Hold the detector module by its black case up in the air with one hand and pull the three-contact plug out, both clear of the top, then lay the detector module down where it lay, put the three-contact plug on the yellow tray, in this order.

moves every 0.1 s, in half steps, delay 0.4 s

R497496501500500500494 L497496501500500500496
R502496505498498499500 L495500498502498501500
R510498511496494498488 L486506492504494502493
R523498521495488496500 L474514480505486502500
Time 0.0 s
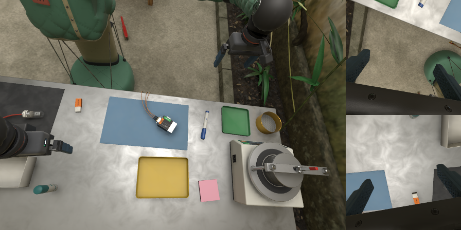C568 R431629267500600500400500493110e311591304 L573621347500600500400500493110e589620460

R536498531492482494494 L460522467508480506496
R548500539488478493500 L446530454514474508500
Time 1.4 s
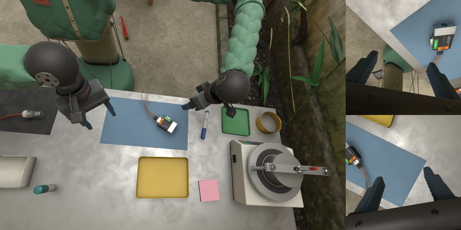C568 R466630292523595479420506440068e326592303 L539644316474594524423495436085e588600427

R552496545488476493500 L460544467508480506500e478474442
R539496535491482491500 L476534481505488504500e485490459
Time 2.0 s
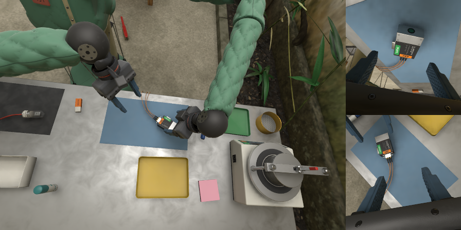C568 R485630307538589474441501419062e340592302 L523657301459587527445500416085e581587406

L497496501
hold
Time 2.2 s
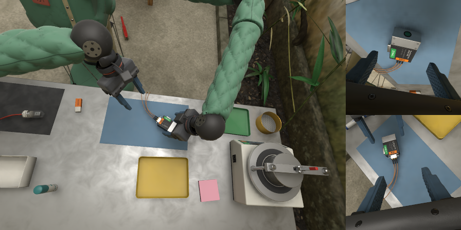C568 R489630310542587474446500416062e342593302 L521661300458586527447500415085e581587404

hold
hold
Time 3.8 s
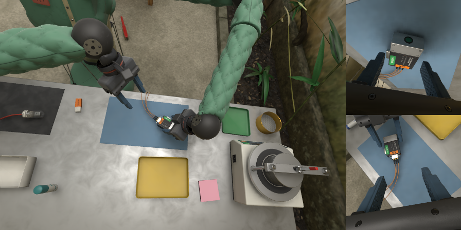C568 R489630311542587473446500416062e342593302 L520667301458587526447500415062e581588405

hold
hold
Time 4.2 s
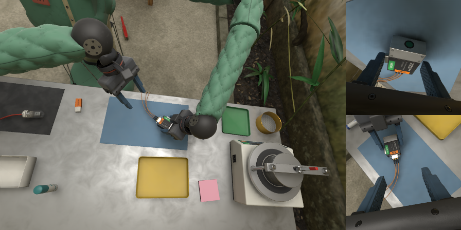C568 R489630311542587473446500416062e342592302 L519670302457587526448500415062e581586404

L497496503500500500460
L499496502498500499490
L499496502498500499490
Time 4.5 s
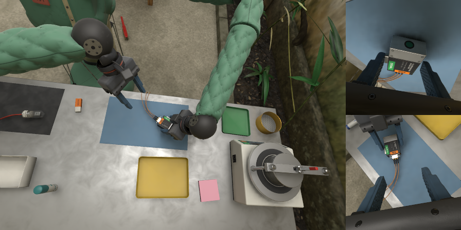C568 R489630311542587473446500416062e342592302 L519670302457587526448500415062e580586404

L499498502500500500490
hold
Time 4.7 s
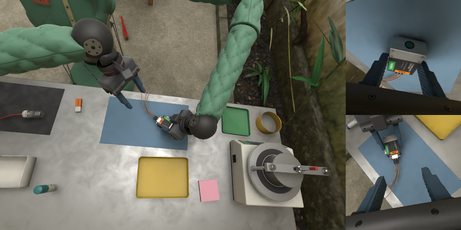C568 R489630311542587473446500416062e342592302 L519670302457586526448500415050e580586404

hold
hold
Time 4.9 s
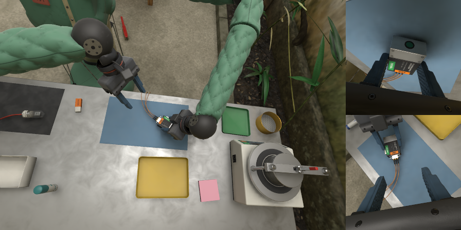C568 R489630311542587473446500416062e342592302 L519670302457587526448500415050e580586404

hold
hold
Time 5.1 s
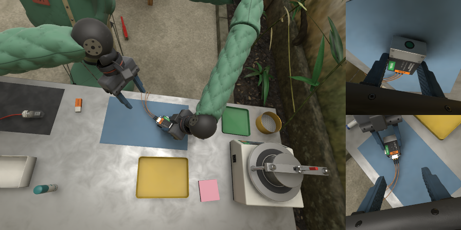C568 R489630311542587473446500416062e342592302 L519670302457587526448500415050e580586404

R501498503500500500495 L497492501
R507500505500500500490 L497484503
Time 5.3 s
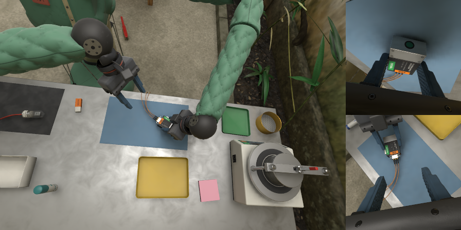C568 R489630311542587473446500416062e342592302 L519670302457586526448500415050e580586404

R515504506 L497470503
R520506509499498497494 L499458502
R526508511 L499444502
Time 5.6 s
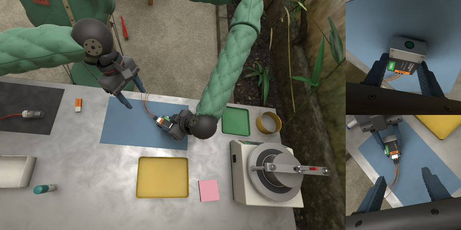C568 R489630311542587473446500416062e342592302 L519670302457586526448500415050e580586404

R528512510 L497432503
R532514507 L497428503500502500500
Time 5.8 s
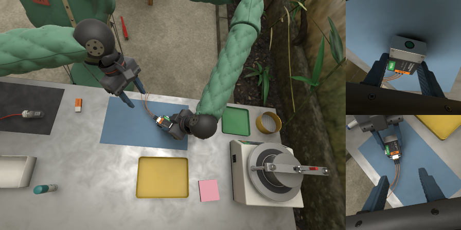C568 R490631311542587473446500416052e343593302 L519668302457587526448500415050e580586404

R533518504 L499428502
R531520498 L499432502
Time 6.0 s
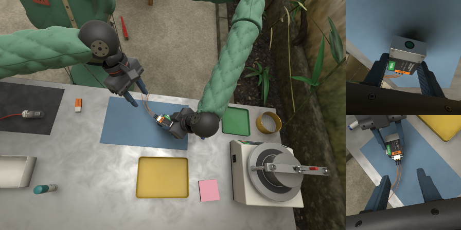C568 R492631312542587473447500415046e345593302 L519665302457587526448500415050e581585405

R527522494 L497442503e494490493
R518518493 L497456503e495494491
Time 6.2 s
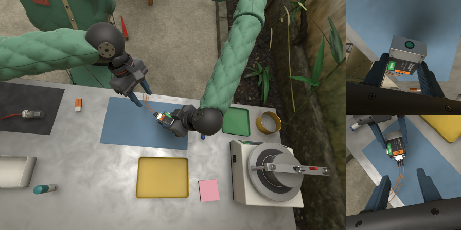C568 R496633313543586473447500415046e348594303 L519656303457587526448500415050e580583406

R511512494 L497470501e495496487
R505502498 L497484501
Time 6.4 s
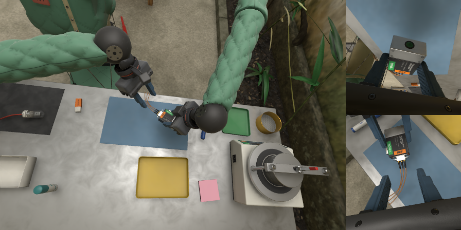C568 R500636313543586474447500415046e352595303 L519649302457587526447499415050e580581407

hold
hold
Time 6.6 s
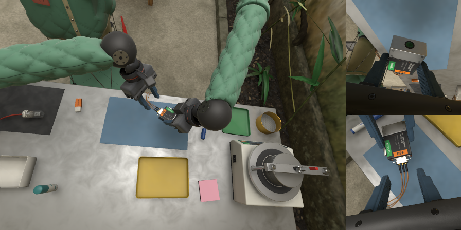C568 R503639312543586474447500415046e355596303 L519644303458587526447500415050e580580408

hold
hold
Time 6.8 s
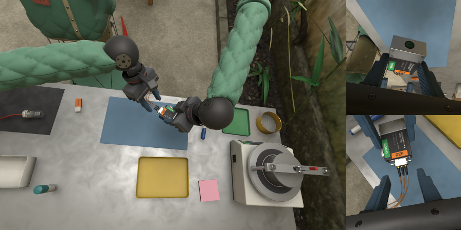C568 R504640311543586474447500415046e356598303 L519642302458587526447500415050e580579408

hold
hold
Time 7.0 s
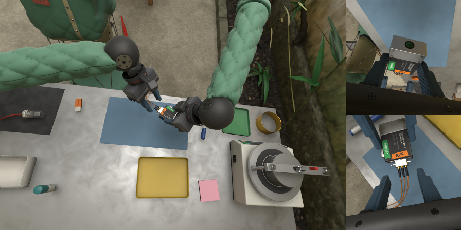C568 R505640311543586473447500415046e357598303 L519642303458587526447500415050e580579408

hold
hold
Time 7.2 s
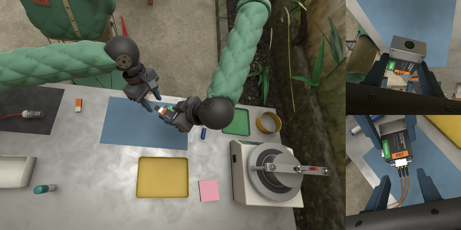C568 R505640311543586473447500415046e357598303 L519642303457587526447500415050e580579408

hold
hold
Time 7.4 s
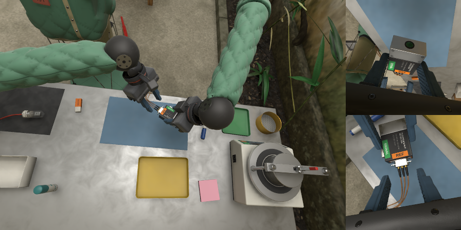C568 R505640311543586473447500415046e357598303 L519642303457587526447500415050e580579408

hold
hold
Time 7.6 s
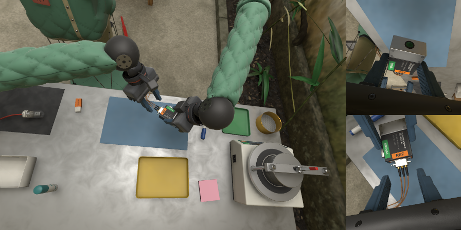C568 R505640311543586473447500415046e357598303 L519642303457587526447500415050e580579408

R499500502500500500495
R500504500500500500490
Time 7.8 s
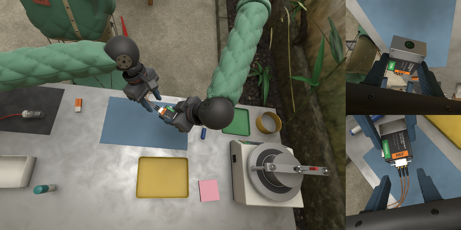C568 R505640311543586473447500415046e357598303 L519642303457587526447500415050e580579408

R503508499
R504510500499500502492
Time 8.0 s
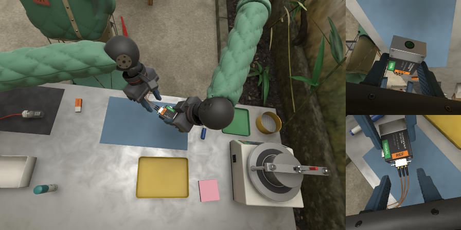C568 R505640311543586473447500415046e357598303 L519642303457587526447500415050e580579408

R505512498
R503514497497502501500
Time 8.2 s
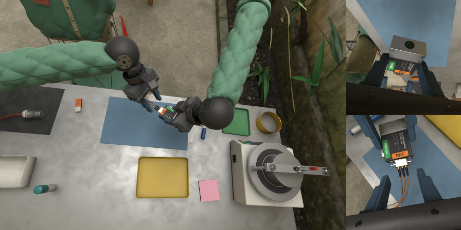C568 R505640311543586474447500415046e357598303 L519642303457587526447500415050e580579408

R502510496
R500504500
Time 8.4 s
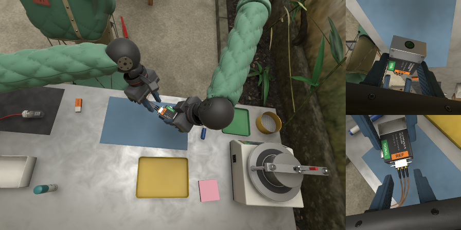C568 R505641310543586474447500415036e357598303 L519642302457587526447500415050e580579408

R499500502
R499498502500500500466
